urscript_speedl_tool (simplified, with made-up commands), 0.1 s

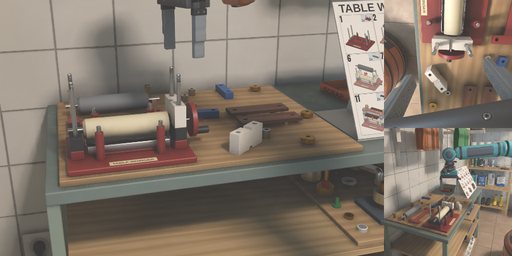R -17 179 902, 1 100 -3, -51 3 86, 96. Camera 1149, 0 35 94, 100 1 0

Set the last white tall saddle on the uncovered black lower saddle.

speedl(in_tool([-0.028, -0.029, 0.005, 0.00, -0.02, -0.70]), a=5)
rq_move(29)
